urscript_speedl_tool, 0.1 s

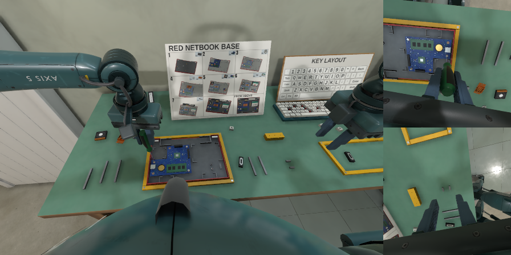R 366 323 249, 0 100 0, 9 0 -100, 34. L -131 344 262, 0 100 0, -100 0 6, 22. Base. Head -5 48. Camera 1298, 0 74 67, 100 0 0

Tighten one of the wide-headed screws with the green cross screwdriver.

speedl(in_tool([0.000, 0.000, 0.000, 0.00, 0.00, 0.00]), a=5) # right
rq_move(176) # right
speedl(in_tool([-0.006, 0.001, -0.020, 0.02, 0.04, 0.42]), a=5) # left
rq_move(255) # left
set_base([0.000, 0.000, 0.00])
set_head([0.00, 0.00])
